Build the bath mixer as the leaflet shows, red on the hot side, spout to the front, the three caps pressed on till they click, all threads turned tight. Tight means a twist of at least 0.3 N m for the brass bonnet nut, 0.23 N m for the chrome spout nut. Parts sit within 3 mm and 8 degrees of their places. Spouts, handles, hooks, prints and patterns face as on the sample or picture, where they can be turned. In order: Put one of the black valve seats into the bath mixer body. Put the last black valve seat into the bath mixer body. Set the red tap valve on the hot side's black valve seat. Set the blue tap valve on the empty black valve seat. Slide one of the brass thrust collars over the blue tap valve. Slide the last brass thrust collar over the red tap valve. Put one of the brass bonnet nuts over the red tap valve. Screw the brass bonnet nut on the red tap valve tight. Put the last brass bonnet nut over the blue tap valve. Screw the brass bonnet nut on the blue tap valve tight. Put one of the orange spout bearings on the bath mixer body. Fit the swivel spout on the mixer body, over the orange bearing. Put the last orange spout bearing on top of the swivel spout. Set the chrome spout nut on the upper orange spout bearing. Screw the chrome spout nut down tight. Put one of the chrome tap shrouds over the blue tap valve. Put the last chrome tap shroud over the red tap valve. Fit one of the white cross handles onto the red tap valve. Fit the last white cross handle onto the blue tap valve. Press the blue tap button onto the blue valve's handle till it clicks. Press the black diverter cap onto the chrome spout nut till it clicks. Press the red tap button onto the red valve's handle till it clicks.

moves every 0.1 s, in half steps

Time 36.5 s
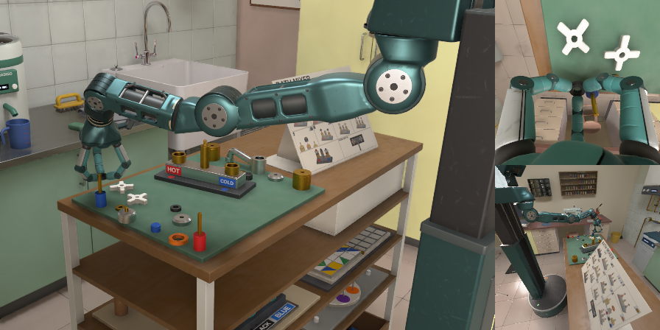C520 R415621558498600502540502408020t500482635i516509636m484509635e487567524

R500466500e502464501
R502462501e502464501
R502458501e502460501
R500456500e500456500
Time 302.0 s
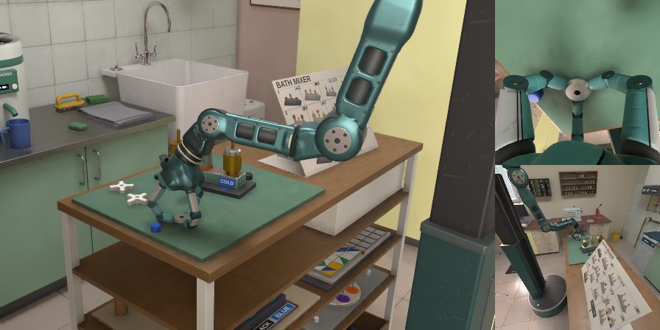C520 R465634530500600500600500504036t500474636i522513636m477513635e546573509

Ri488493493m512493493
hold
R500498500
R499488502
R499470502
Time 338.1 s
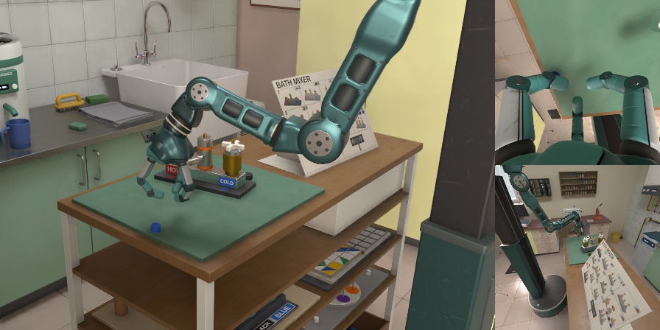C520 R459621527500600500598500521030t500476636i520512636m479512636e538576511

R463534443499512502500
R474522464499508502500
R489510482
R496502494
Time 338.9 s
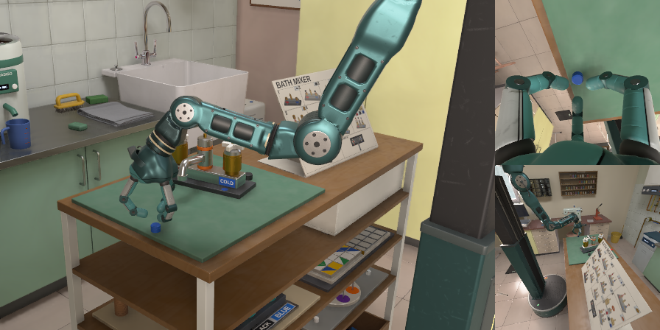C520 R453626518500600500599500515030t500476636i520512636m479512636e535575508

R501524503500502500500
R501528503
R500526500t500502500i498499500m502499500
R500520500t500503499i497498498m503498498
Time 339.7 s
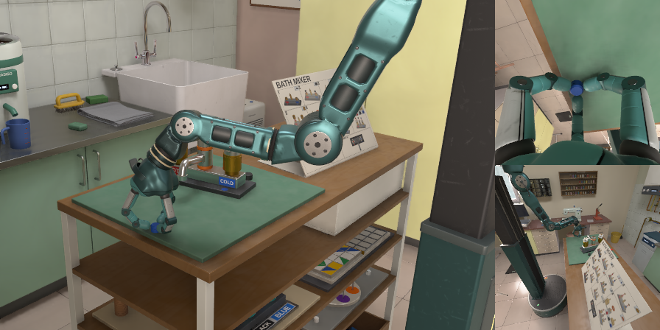C520 R453633519500600500599500515024t500479636i517510636m482510636e535575508

hold
Rt500503500i498499501m502499501
Rt500505500i496498500m504498500
R500500500t500505500i496497500m504497500
Rt500504500i495497500m505497500
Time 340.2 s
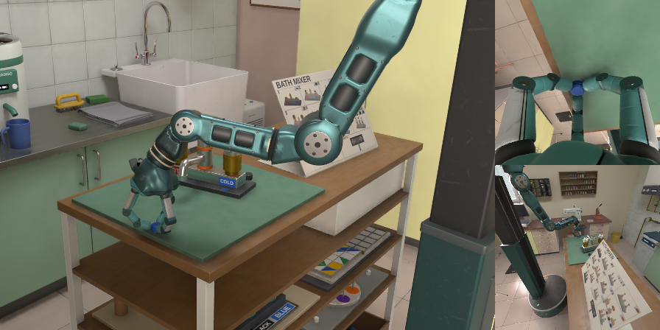C520 R453633519500600500599500515020t500482637i516509637m484509637e535575508

Rt500500499i499499499m501499499
Rt500505496i493496494m508496494
Rt500510492i486492488m514492488
Rt500513490i483490485m518490485
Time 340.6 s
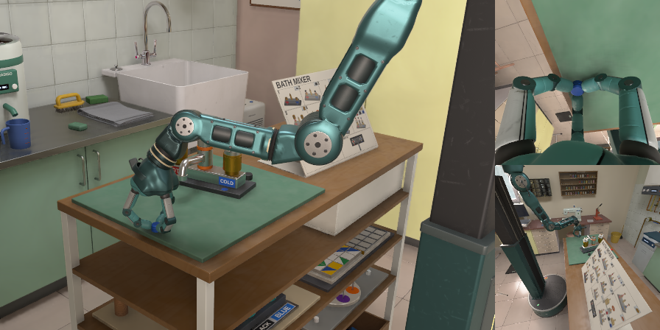C520 R453633519500600500599500515016t500484636i514508636m486508636e535575508

Rt500512492i483490487m517490486
hold
hold
R500498500t500510494i485491488m516491488
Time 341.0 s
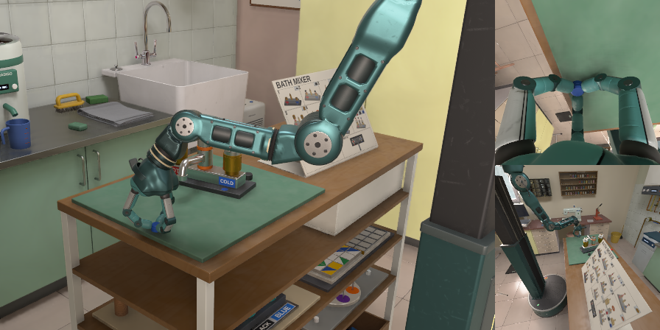C520 R453633519500600500599500515016t500484635i514508636m485508636e535575508

R500496500t500507496i488493491m512493491
R504482506
R510466514
R522450535500502500500
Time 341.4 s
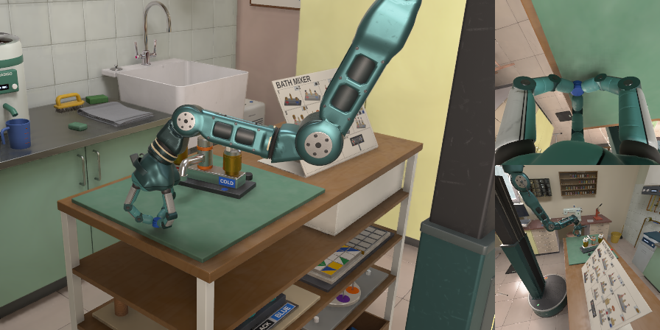C520 R454629520500600500599500515016t500484635i514508636m485508636e536576509

R534442554500504500500
R544442568500506500500i487493490m513492490
R551448574501506498500t500509495i486492489m515491489
R552452577501506498500t500510493i484491487m517490486
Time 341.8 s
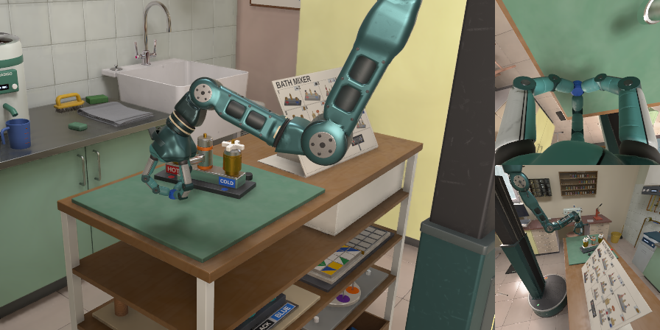C520 R462618533499600500599501511016t500484635i514508636m485508636e540577512

R552454577501508498500t500511493i483490486
R551456579500508500500
R551458579500506500500
R552458581501506498500t500510494i486492489m516491488
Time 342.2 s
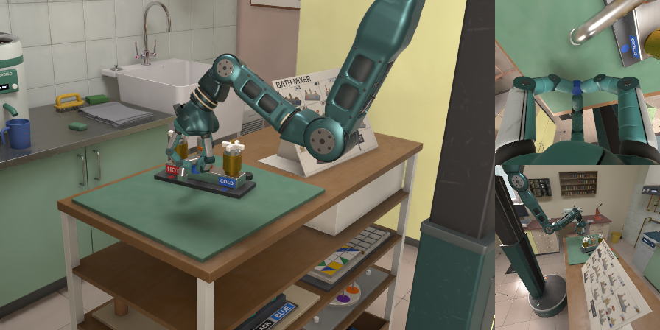C520 R473608550499600500600501506015t500484636i513507635m486508635e543577518

R552458581501506498500
R552460581501508498500t500511492i486492488m516490487
R553462580501508498500t500512491
R550464576501506498500m516490487
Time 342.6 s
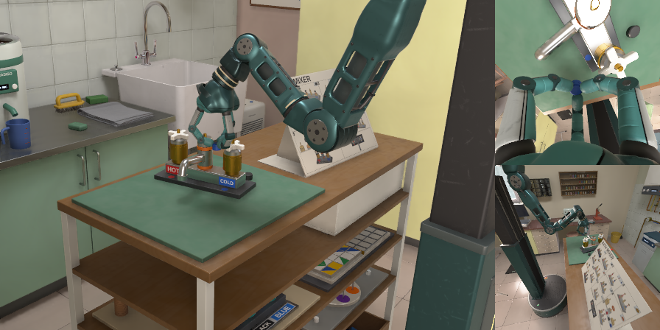C520 R485600567500600500600500501015t500483637i512507635m486508636e543575526

R546468569500506500500m516490487
R535476552
R524484536
R511492517501502498500
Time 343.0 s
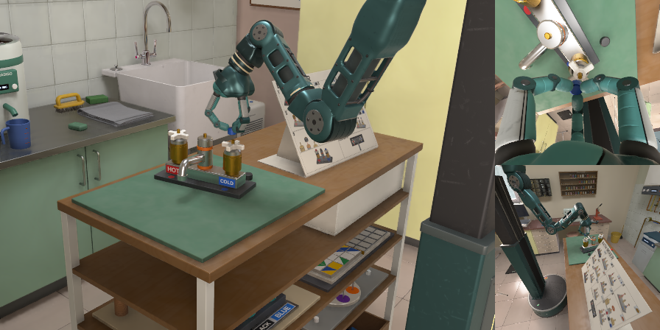C520 R492594578499600500600501498015t500483637i512507635m486508636e543572533

hold
R498500499
hold
Ri487492490m516489487
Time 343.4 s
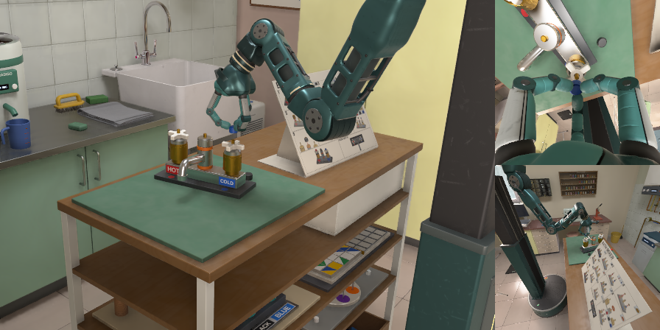C520 R493594579500600500600500497015t500483637i512507635m486508636e543572534

Rm516489487
Rm516489487
Rm516489487
R500502500t500515489i484491487m518488484
R500512500498498499500t500518485i481489482m522486479
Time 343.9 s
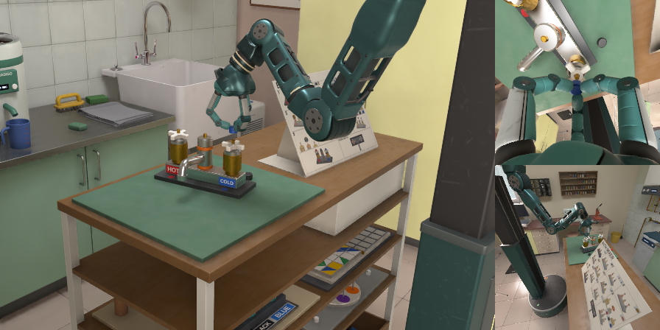C520 R493594579500600500600500497015t500483637i512507635m486508636e543572533

R502524501i480488482m522485478
R502526501t500517486i482489484m521486480
R502520501t500514489i486491488m517488485
R500514500m517488485
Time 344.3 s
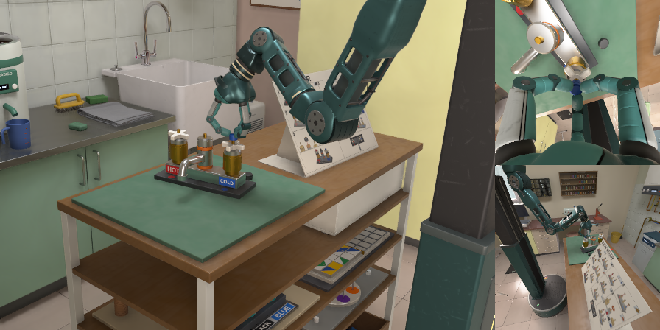C520 R493599579500600500600500498015t500483636i512507635m486508636e544573532

R500512500m517488485
R501514498t500515488i485491487m518487483
R500514500t500514489i486491489m517487485
R500516500m517487485
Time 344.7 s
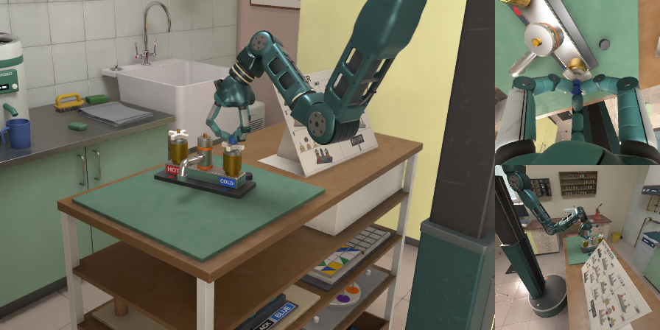C520 R493601579500600500600500498015t500483636i512507635m486508636e545573532

R503522499t500516487i484490486m519486482
R503530499t500517486i481489484m521485480
R501536498t500519485i478487479m524486478
hold
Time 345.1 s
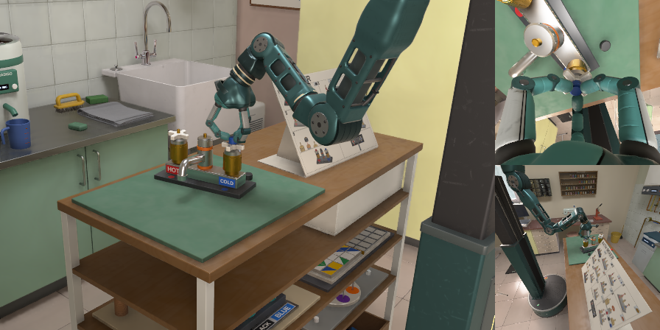C520 R493602579498600501600502498016t500483635i512507633m485508635e545573531

R503534499497500497500i478487481
hold
hold
R503524499t500510494i488493492m514492491
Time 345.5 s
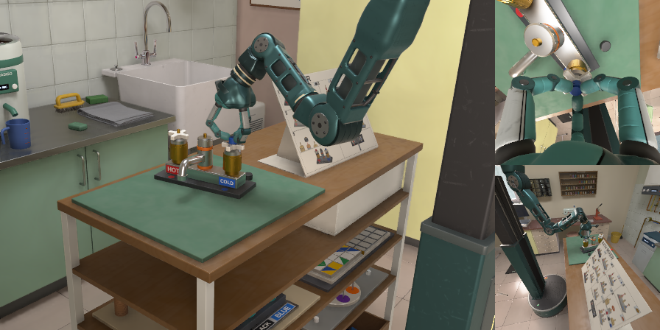C520 R493602579498600501600502498016t500483635i512507633m485508635e546574531

R503514499t500500499i499499500m501499500
R501508498t500499500i500500501m500500501
R501500498t500498500i501501500m499501500
R503488499t500497501i502501501m498501501
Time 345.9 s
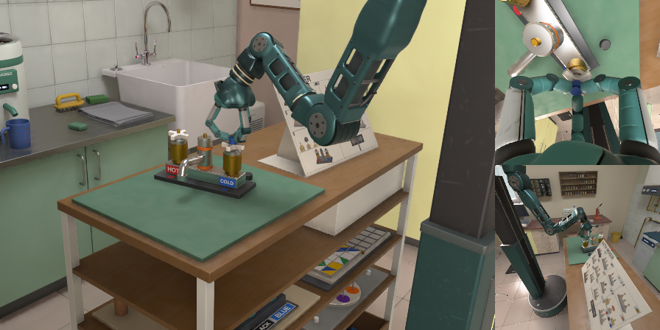C520 R493601579500600500600500498018t500481634i513508634m485509635e545574531

R503476503t500497500i503502500m497502500
R509476516t500498500i503502500m498501500
R516488533t500498501i504502501m497502501
R528512554t500496501i506504502m495503501
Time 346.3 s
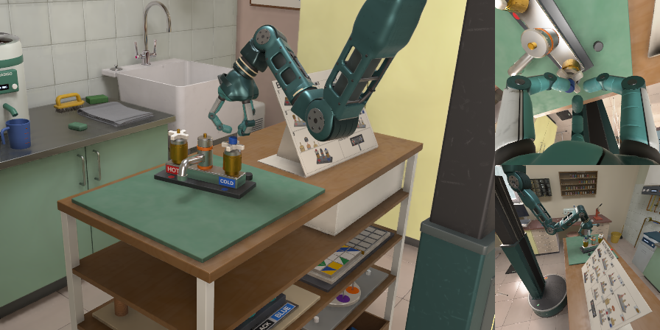C520 R495598582500600500600500498024t500479635i516509634m483510635e545572534

R536536567t500496501
R535566563t500497501i504502502m497502501
R527584550
R516592529
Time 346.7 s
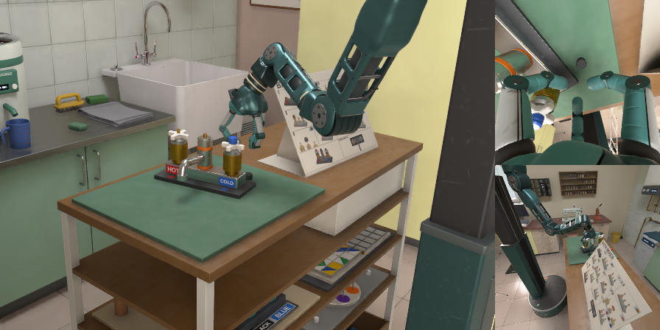C520 R502612596500600499600500498034t500475636i521512636m478513636e548571538

R507590515
R504570506
R503546503
R502524501
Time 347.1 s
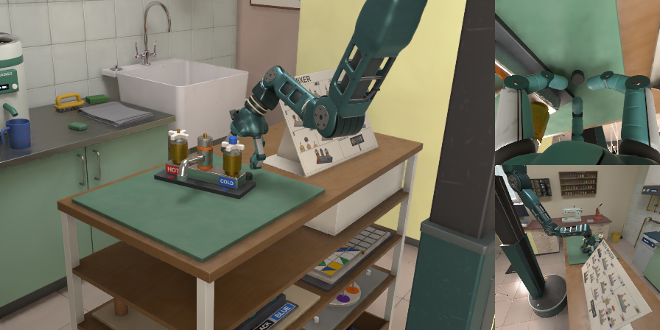C520 R503626597500600499600500498034t500474636i521512637m478513636e549572538

hold
hold
hold
hold
R498512499
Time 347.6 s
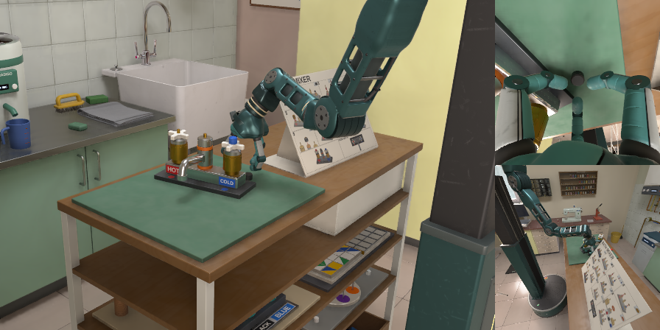C520 R503626597500600500600500498034t500474636i521512637m478513636e549572537

R500524500
R500530500
R500526500t500502500i499499500m501499500
R500520500t500503499i497498499m503498499
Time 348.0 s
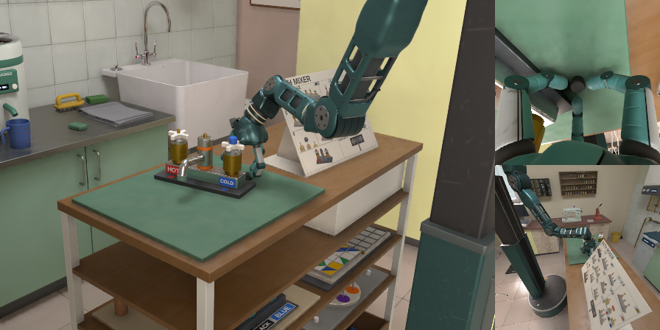C520 R503631597500600500600500498033t500475636i521512637m478513636e549572537

R500514500t500502500i499499500m501499500
R500508500
hold
R500500500
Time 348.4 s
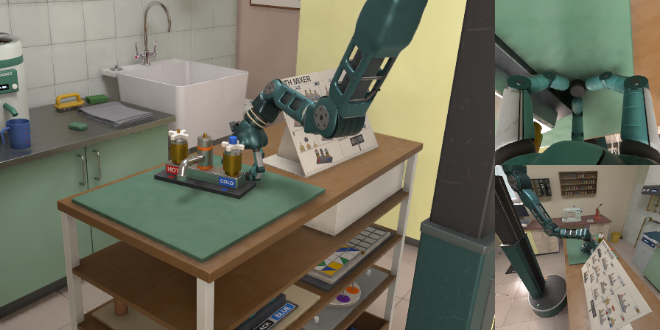C520 R503633597500600500600500498030t500477636i520511636m480512636e549572538

hold
Rt500502500i498499500m502499500
Rt500504500i496498500m504498500
Rt500504500i496497500
R500502500t500504500i496497500m504498500
Rt500499500i499500500m501500500
Rt500504497i493496495m507496495
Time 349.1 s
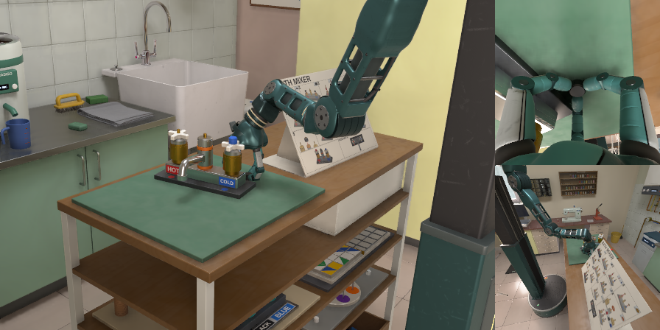C520 R503633597500600500600500498023t500480637i517510637m483510637e549572538

Rt500509493i486492489m514492490
Rt500513491i482490485m517490486
Ri484491487m516491488
R500498500
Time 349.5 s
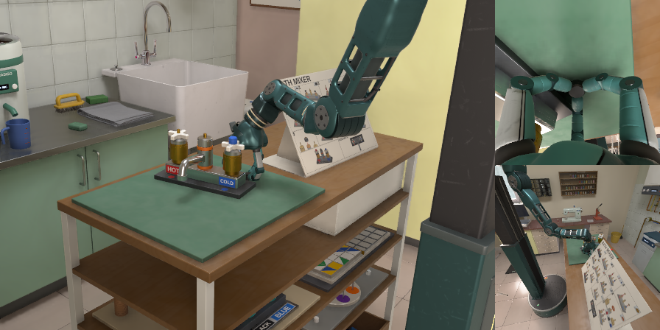C520 R503634597500600500600500498020t500481635i515509635m484509635e549572538

hold
R500498500
R500496500
R500480500
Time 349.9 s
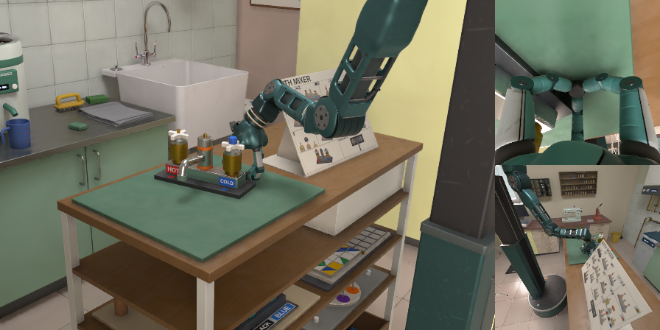C520 R503633597500600500600500498020t500481635i515509635m484509635e549572538

R498462499
R496438499
R494418498500502500500
R487406495501504498500
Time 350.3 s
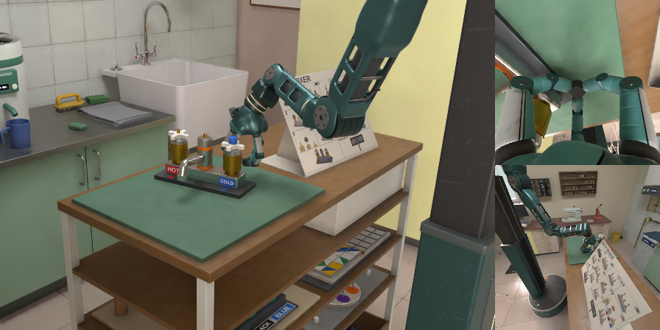C520 R502621597500600500600500497020t500481635i515509635m484509635e549572538

R479404493501508498500
R465408490500512500500
R454414486498516499500
R438428479498522499500
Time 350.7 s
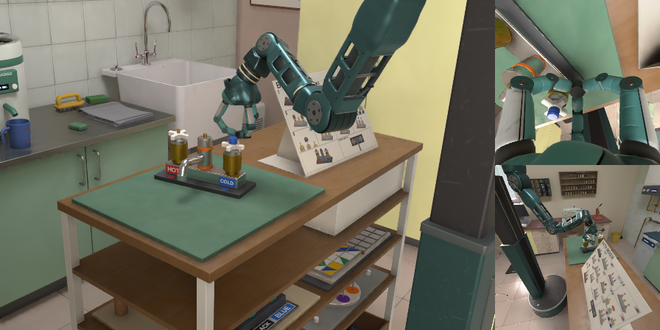C520 R495602595500600500599500489020t500481635i515509635m484509635e544569540

R426442477500526500500
R420464475500528500500
R422484473500526500500
R439498479500520500500
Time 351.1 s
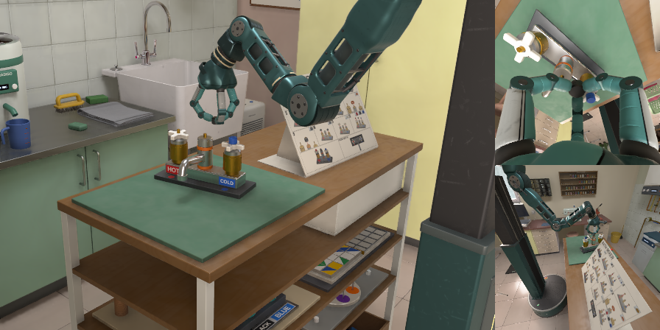C520 R480593590501600500596499470020t500481635i515509635m484509635e534566540

R460504486500514500500
R481504494499508502500
hold
hold
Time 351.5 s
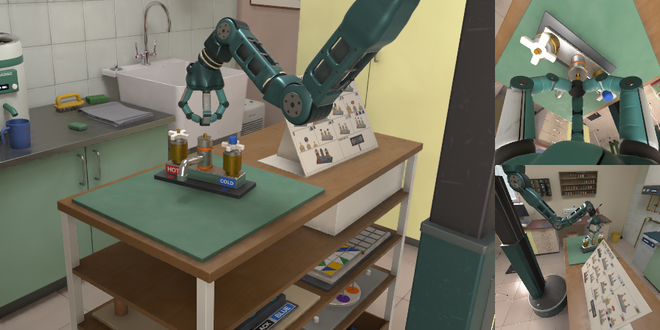C520 R474594588500600500593500464020t500481635i515509635m484509635e532565539

hold
hold
R501512503502500501500t500514490i481488484m518489486
R502524505t500517487i478486479m522487482
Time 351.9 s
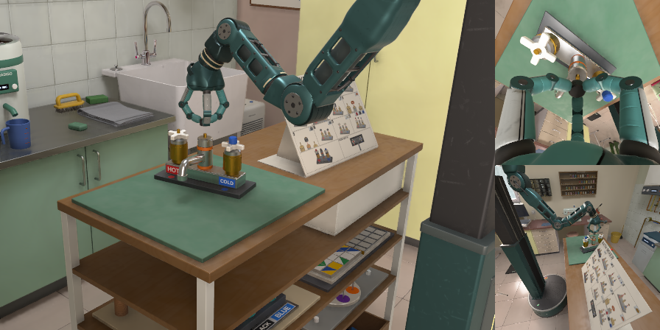C520 R474595588500600500593500464020t500481635i515509635m484509635e532565538

R503528503t500518487i477486478m522486481
R500522500i477486478m522486481
R501518498i477486478m522486481
R500514500
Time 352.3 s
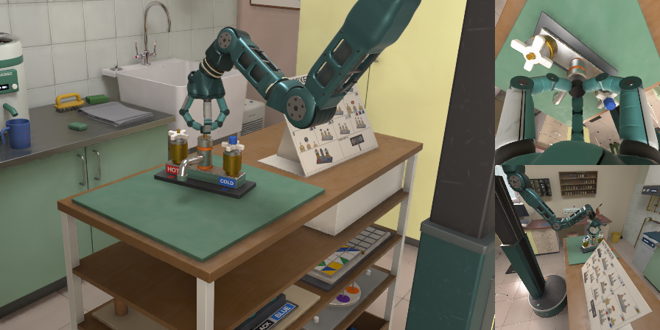C520 R474599588500600500593500464020t500481635i515509635m484509635e533567537

R500512500
R500514500
R499520502
R499520502
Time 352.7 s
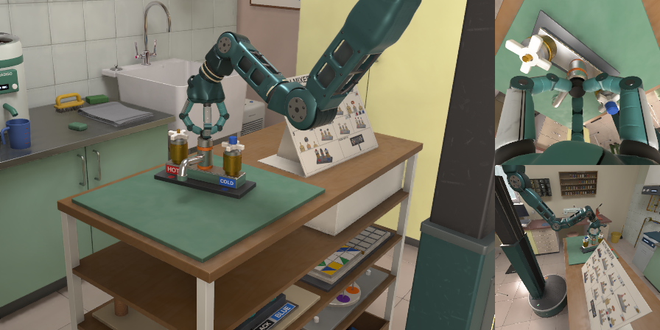C520 R474602588500600500593501464020t500481635i515509635m484509635e534567537

R502526501
R502532501
R501532503m523487480
hold
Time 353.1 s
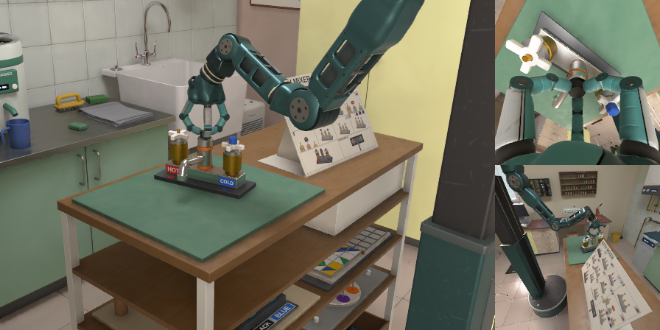C520 R474602588498600502593502464020t500481635i516509635m484509634e534567536

hold
R501520503t500510494i487492491m513492491
R501510503t500500501i499499500m501499500
R499504502t500499500i500500501m500500501
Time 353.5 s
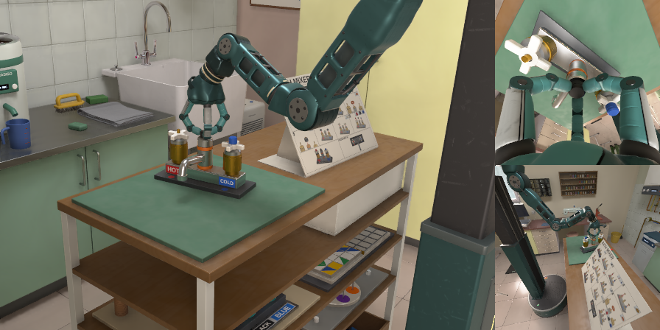C520 R474602588499600501593501464021t500481635i516509635m483510634e534567536

R499496502t500498500i501501500m499500500
R502484501t500497500i502501500m499500500
R499472504t500497500i502501500m499501500
R492466516500502500500i502501500
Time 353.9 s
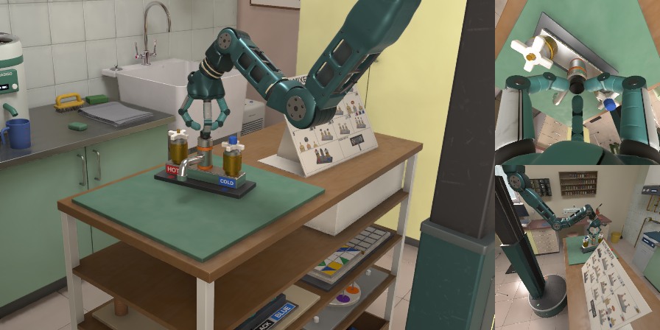C520 R474598589500600501593501464026t500477635i518510635m482510635e533567537

R485468531502504501500t500500501i502501501
R476464551502506501500t500500501i502501501m499501501
R467454567503508503500
R463446578503510503500t500499501m498501501
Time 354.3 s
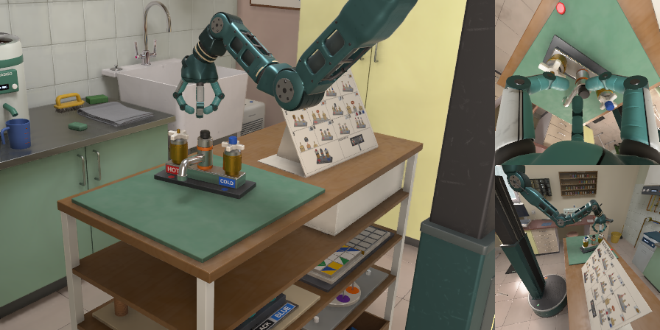C520 R468590600499600502591502459028t500477636i519511636m481511636e528559545

R462444580503512503500
R462442580503510503500
R460442579505510504500
R463444576505510504500
